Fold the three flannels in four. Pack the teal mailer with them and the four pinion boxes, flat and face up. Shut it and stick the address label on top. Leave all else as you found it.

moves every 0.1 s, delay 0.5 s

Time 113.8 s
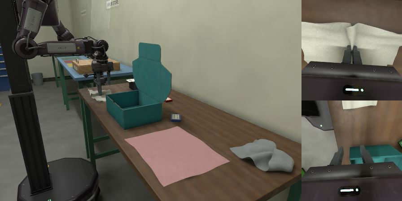C520 R433580537500600500587499549045e360524483 L411615595500600500451500587004e347519632

hold
L500496500
L500491500
L500486499
L499482499
L499480500
L499480500
L499481500
L499482500
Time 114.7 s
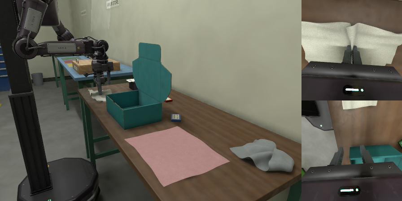C520 R433581537500600500587500549045e360524483 L411613595500600500451500587004e347519632

L499485500
L499488499
L499493499
hold
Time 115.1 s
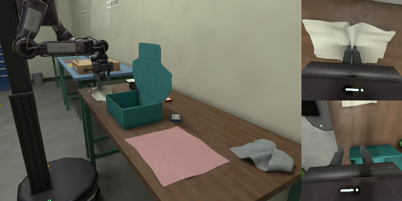C520 R433580537500600500587499549045e360524483 L411605594500600500451500587004e346519633

hold
hold
L500495499
L500491499499500499500
